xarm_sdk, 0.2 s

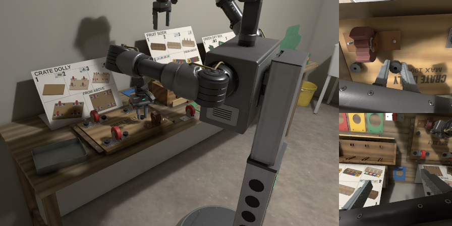R 583 -257 460, 0 0 -100, 0 100 0, 110. L 507 31 63, -1 0 -100, 53 85 0, 26. Base. Camera -216 1004 751, 44 -76 -48, -85 -52 4
right.set_servo_cartesian([582.9, -256.9, 460.4, 180.0, 0.0, -180.0])
right.set_gripper_position(850)
left.set_servo_cartesian([507.2, 30.5, 62.5, -179.9, -0.3, 147.8])
left.set_gripper_position(200)
base.move(0.0, 0.0, 0.0)

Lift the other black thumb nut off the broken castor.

right.set_servo_cartesian([582.4, -256.5, 460.7, 180.0, 0.0, -180.0])
left.set_servo_cartesian([517.8, 27.3, 49.3, -180.0, 0.0, 147.8])
left.set_gripper_position(157)
base.move(-0.1, 0.0, 0.0)
